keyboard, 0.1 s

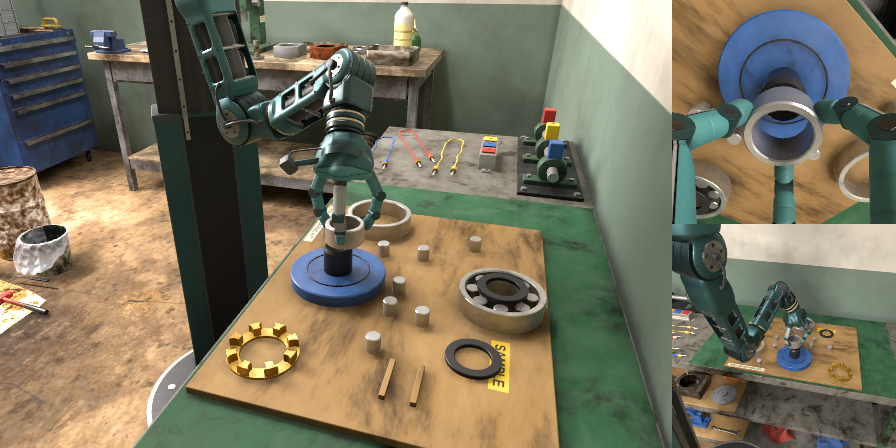R 11 386 749, 0 100 0, 15 0 99, 58, tips 0 -37 152, 31 18 152, -33 19 152. Base. Camera 502, 0 46 89, 100 1 0

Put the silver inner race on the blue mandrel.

> a3 s1 e1 x15 middle 0 0 1
